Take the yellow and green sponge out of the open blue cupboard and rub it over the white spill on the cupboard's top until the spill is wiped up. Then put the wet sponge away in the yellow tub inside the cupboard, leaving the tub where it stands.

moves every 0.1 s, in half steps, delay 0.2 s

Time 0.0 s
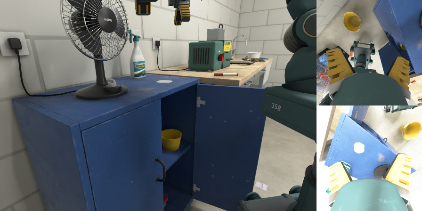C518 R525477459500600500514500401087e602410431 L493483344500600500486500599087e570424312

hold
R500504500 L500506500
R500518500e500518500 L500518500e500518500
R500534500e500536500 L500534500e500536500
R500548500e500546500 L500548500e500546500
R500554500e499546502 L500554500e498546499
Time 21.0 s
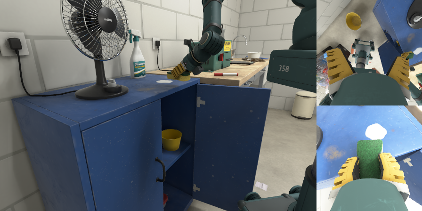C518 R519529451449562560575498566041e571434469 L493454344500600500485500599087e570395311

R456516589
R462526573497498500500
R466530555
R476530537
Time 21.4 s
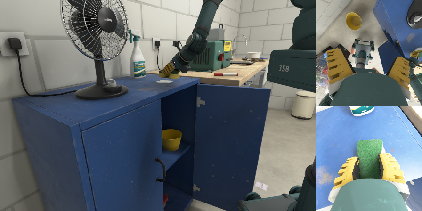C518 R510532469448564557574500567041e576433472 L493454344500600500485500599087e570395311

R483524523
R492516509
hold
hold
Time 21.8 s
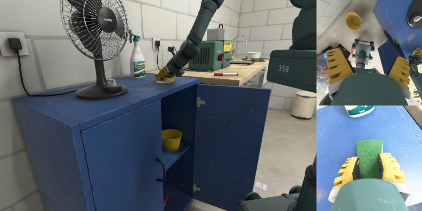C518 R506537475448564557574500568041e575438473 L493454344500600500485500599087e570395312

hold
R500500500
R498500499
R494500492
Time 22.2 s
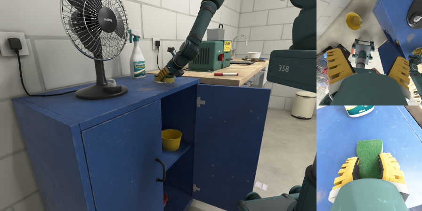C518 R506537475448564557574500568041e575438473 L493454344500600500485500599087e570395312

R490502481
R499502473
R518504470
R538504483 L500500500
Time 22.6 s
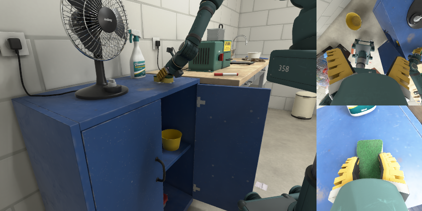C518 R505537472448564557574500568041e573438472 L493454344500600500485500599087e570395312

R550502500
R542502528
R525502550
R498502561
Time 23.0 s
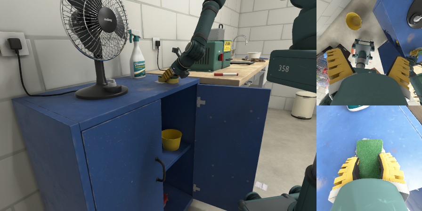C518 R514538471448564557574500568041e577437474 L493454344500600500485500599087e570395312

R476502556
R455502540
R442502522
R439502498
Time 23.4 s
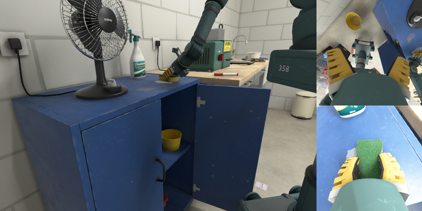C518 R510538482448564557574500568041e579437475 L493454344500600500485500599087e570395312

R444502476
R461502456
R477500444
R502502439
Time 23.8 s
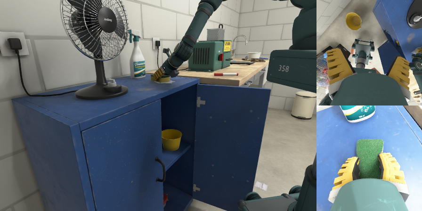C518 R499538479448564557574500568041e572440472 L493454344500600500486500599087e570395312

R524502444
R545502460
R556502477
R560502501
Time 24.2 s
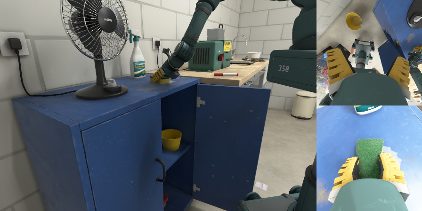C518 R504538467448564557574500568041e570440471 L493454344500600500485500599087e570395312

R557502525
R545502546
R527502557
R501502561
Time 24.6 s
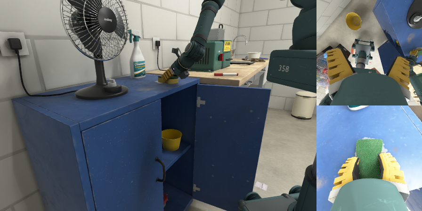C518 R514538473448564556574500568041e576437473 L493454344500600500485500599087e570395312

R479502558
R455502543
R444502523
R439502498
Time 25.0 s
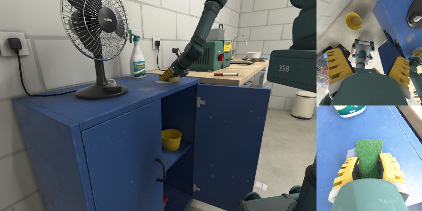C518 R509538483448564557574500568041e578437474 L493454344500600500485500599087e570395312

R444502476
R460502455
R477500444
R502502439
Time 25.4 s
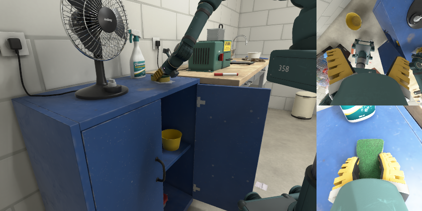C518 R499538477448564557574500568041e571439471 L493454344500600500486500599087e570395312

R525502443
R545502460
R558502478
R564504502
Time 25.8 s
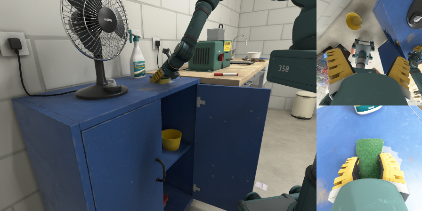C518 R502538468448564557574500568041e569439470 L493454344500600500485500599087e570395312

R557502520
R536502520
R518502510
R506502502
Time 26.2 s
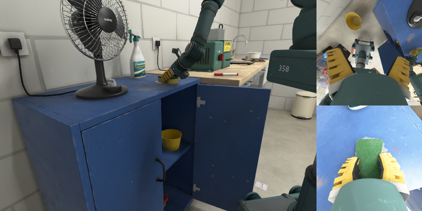C518 R513538469448564556574500568041e574437472 L493454344500600500485500599087e570395312

hold
R504500501
R515486492498502499500
R530470481497504497500
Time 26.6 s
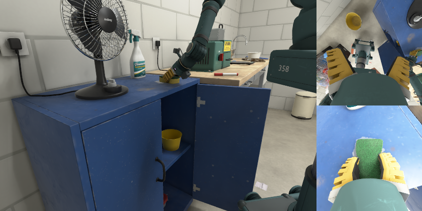C518 R513538469448564556574500568041e575437473 L493454344500600500486500599087e570395312

R547460464495508493500
R563462448492512488500
R573470436487516481500
R580484431485520477500
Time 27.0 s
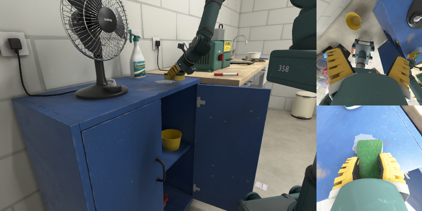C518 R524530461456570556578499563041e577428470 L493454344500600500485500599087e570395312

R582506431484520476500
R579530438483518477500
R565564461483512483500
R540592487488504492500
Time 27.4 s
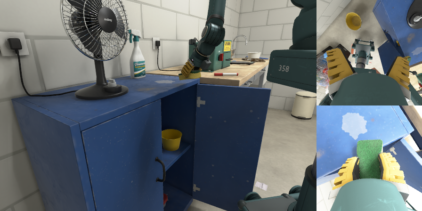C518 R539532449473581553584493554041e575424467 L493454344500600500485500599087e570395312

R519606508493496499500e496606541
R507608519498490506500
R499606526501488508500
R495606527505490512500
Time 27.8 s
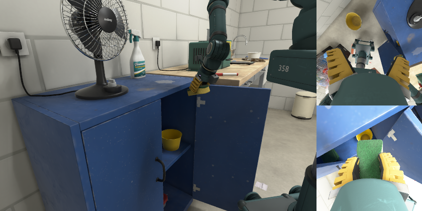C518 R544553449474584548583494555041e574445475 L493454344500600500485500599087e570395311

R490606531511492515500
R487604534514492517500
R479600537518492518500
R469594542520494520500
